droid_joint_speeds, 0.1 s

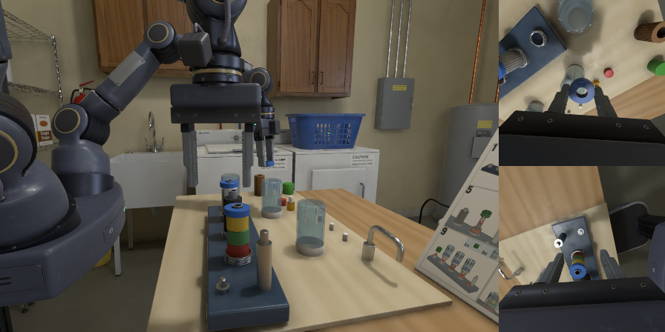R joints -23 7 -32 112 -19 60 -72, 370 -301 204, 0 0 -100, -95 30 0, 63. L joints -18 47 0 74 -19 63 -19, 566 60 164, 6 -6 -100, 72 69 0, 43. Torso joints 571. Base. Camera 315 -646 280, 27 95 -17, 96 -27 0

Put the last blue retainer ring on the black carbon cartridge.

[0.00, 0.00, 0.00, 0.00, 0.00, 0.00, 0.00, 0.43, -0.45, -0.17, 0.02, 0.50, 0.01, -0.36, 0.62, 0.70, 0.000, 0.000, 0.000, 0.00]
